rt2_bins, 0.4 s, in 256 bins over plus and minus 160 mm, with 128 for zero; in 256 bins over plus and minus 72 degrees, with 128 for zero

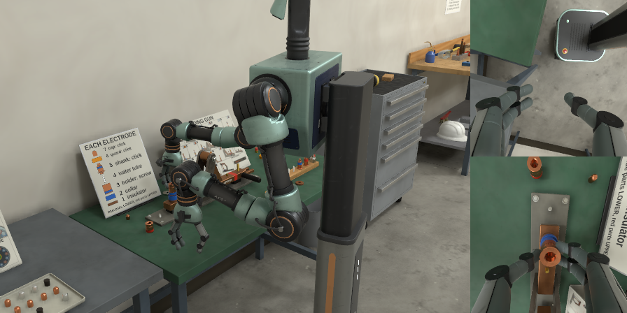R 608 -165 124, 3 3 -100, 99 -15 3, 20, tips 0 -19 145, 12 19 146, -12 17 146. L 293 230 147, 0 0 -100, -100 1 0, 48, tips 0 33 145, 12 -32 146, -12 -32 146. Base. Camera -408 1339 940, 41 -84 -36, -90 -44 -1

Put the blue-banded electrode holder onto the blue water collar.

0 129 130 128 128 128 43 245 128 128 128 128 128 128 128 128 128 128 128 128 128 128 128 158 128 128 128 128 128 128 128 128 128 128 128 128
